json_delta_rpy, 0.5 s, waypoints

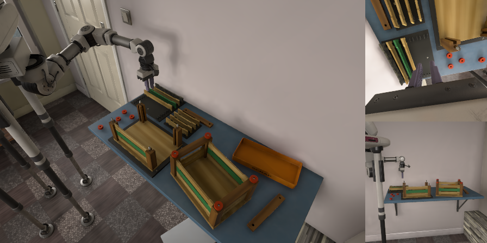R 736 -20 187, 0 0 -100, -87 -49 0, 20. Base. Camera 581 -984 873, 24 67 -70, 94 -33 1

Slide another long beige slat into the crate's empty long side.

{"arm": {"position": {"x": 51.2, "y": 82.3, "z": -61.0}, "rotation": {"roll": 0.1, "pitch": -0.2, "yaw": 0.0}}}
